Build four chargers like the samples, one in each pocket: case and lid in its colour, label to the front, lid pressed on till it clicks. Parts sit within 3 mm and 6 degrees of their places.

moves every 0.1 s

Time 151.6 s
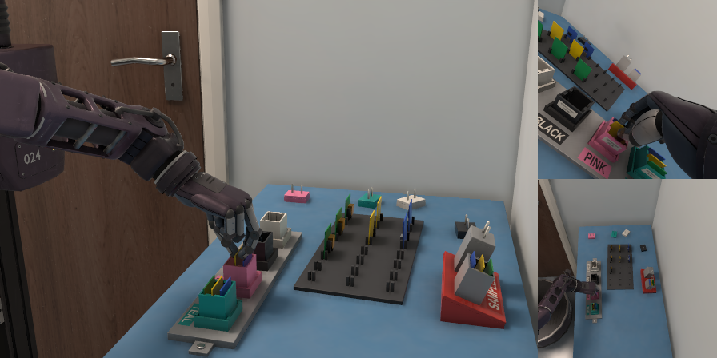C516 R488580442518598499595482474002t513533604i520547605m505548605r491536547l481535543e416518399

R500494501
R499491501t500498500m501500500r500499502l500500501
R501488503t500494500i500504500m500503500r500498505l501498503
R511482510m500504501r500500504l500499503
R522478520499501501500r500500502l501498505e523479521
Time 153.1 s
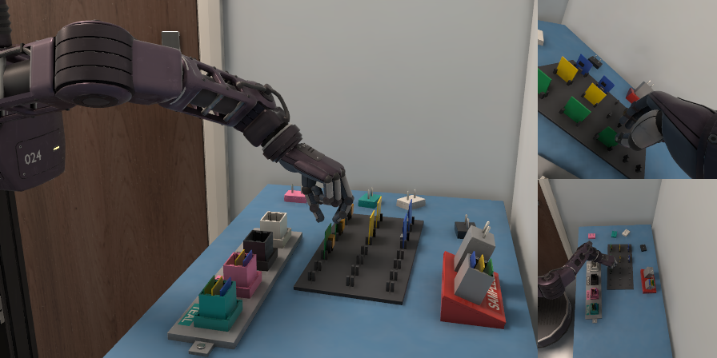C516 R521579470513599495594486468014t512526605i520552605m505553606r491534555l482533550e448517433

hold
hold
hold
R499508500
R499515500t500507500i500495500m500494500
R499514501
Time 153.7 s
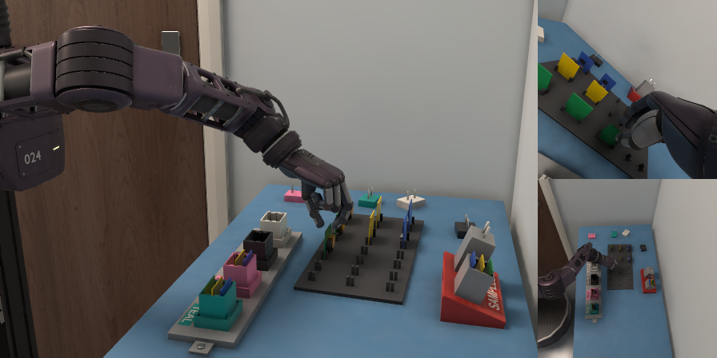C516 R521582470513599495594486468012t512527605i520551605m505551606r491534555l482532550e449519433

Rt500507500i500495500m500494500
Rt500507500i500494500m500494500
R500497501i500494500m500495500
R500486500t501510496i499496498m500495497l500500499
R498474499t504527486i497489494m499488492r500500498l501500498e495483498
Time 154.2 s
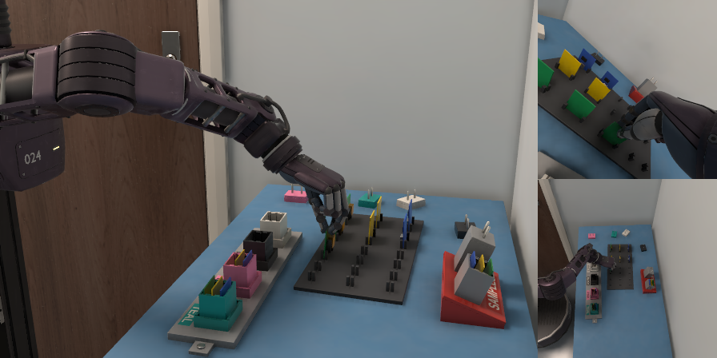C516 R521582470513599495594486468000t512534606i520545606m505544606r491534555l482532550e449519433

R488466493500500499500t507540472i496482489m498482486e487475488
R477466485t508541469i496479487m498480485r500500498l501500498e480474478
R467470476500499498500t507540471m498479486r500500498l501500498e472477468
R461476471499498498500t507539471i496478487r500500498l501500498
R457483468499498498500r500500498l500500498
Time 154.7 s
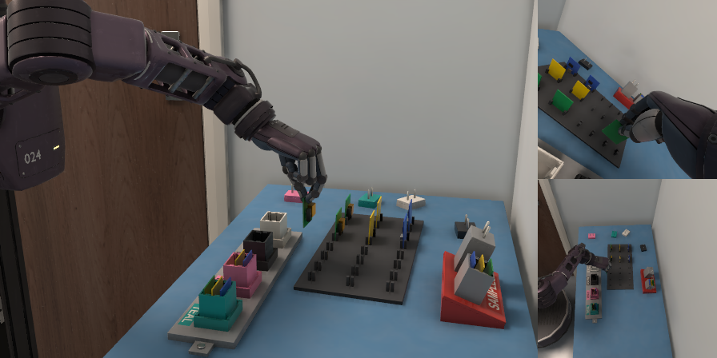C516 R510567461516599495594483469000t513537604i519545605m505544605r492534552l483532547e438508421

R455487467499499498500r500500498l500500498
R454493467499499498500
R456497467t506539471i495478488r500500498l500501498e455501464
R464507473499498499500e462506471
R472514481
